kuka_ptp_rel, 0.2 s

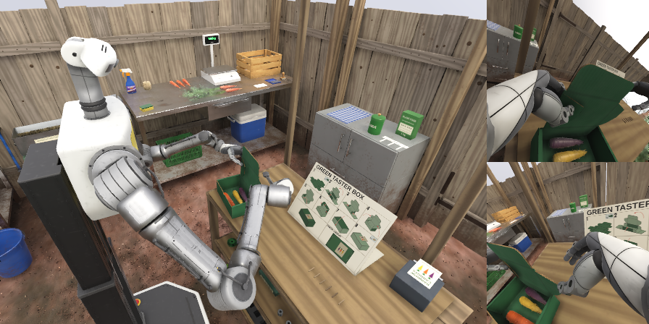R joints 26 37 -38 111 47 -46 62, 620 -57 1070, -11 74 -66, 99 13 -2, 48, tips 13 19 134, 25 83 136, 7 82 135, -12 83 131. L joints 6 29 -7 108 71 -50 32, 596 196 1034, 1 -89 -46, -100 0 -1, 1, tips 19 -48 129, 23 -65 134, 6 -65 133, -12 -64 131. Torso joints 917. Base. Camera 124 -809 1822, 35 74 -57, 90 -43 0

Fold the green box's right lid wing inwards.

R: PTP_REL {A1 -0.43, A2 1.62, A3 0.28, A4 -5.00, A5 13.34, A6 9.03, A7 -8.91}
R: GRIP(48.1)
L: GRIP(0.0)
